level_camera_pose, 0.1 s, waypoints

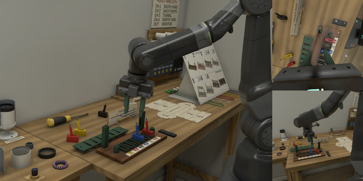R 21 373 1028, -3 99 16, 96 7 -28, 42. Base. Camera 486, 2 28 96, 100 -8 0
R505593507497599516596507472042 B500500500

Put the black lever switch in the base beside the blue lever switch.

R503593512490598515598512487042
